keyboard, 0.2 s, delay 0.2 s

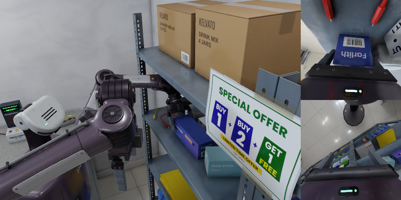R -85 437 450, 0 100 0, 13 0 99, 110. L 127 711 1013, 22 80 -56, 93 0 37, 98. Base. Camera 2012, -3 48 88, 100 6 0

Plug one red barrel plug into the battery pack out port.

L> a9 s4 q2 x1
